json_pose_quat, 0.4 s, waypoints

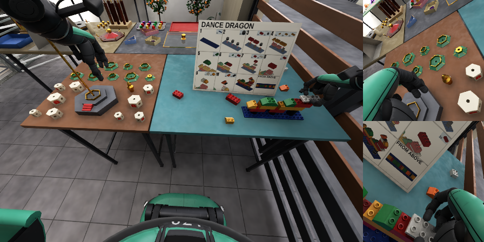R 534 -477 874, -1 0 -100, 100 0 -1, 15, tips 19 25 107, 19 66 109, 6 45 63, -11 43 56, -22 42 51. L 513 286 1000, 0 1 -100, -96 -27 0, 60, tips 15 -9 125, 23 -84 126, 6 -84 125, -10 -41 66, -22 -39 60. Base. Head 3 44. Camera 162 4 1225, 57 4 -82, 5 -100 -1
{"right": {"position": [0.534, -0.477, 0.874], "rotation": [0.004, -0.707, -0.707, 0.001], "gripper": 0.015, "thumb": [0.019, 0.025, 0.107], "index": [0.019, 0.066, 0.109], "middle": [0.006, 0.045, 0.063], "ring": [-0.011, 0.043, 0.056], "little": [-0.022, 0.042, 0.051]}, "left": {"position": [0.513, 0.286, 1.000], "rotation": [0.001, -0.798, 0.602, 0.003], "gripper": 0.060, "thumb": [0.015, -0.009, 0.125], "index": [0.023, -0.084, 0.126], "middle": [0.006, -0.084, 0.125], "ring": [-0.010, -0.041, 0.066], "little": [-0.022, -0.039, 0.060]}, "base": [0.000, 0.000, 0.000], "head": [0.052, 0.768]}

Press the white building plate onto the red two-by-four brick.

{"right": {"position": [0.534, -0.477, 0.858], "rotation": [0.003, -0.708, -0.707, 0.002], "gripper": 0.001, "thumb": [0.020, 0.041, 0.099], "index": [0.021, 0.050, 0.100], "little": [-0.022, 0.041, 0.051]}, "left": {"thumb": [0.015, -0.010, 0.125], "little": [-0.021, -0.039, 0.060]}}
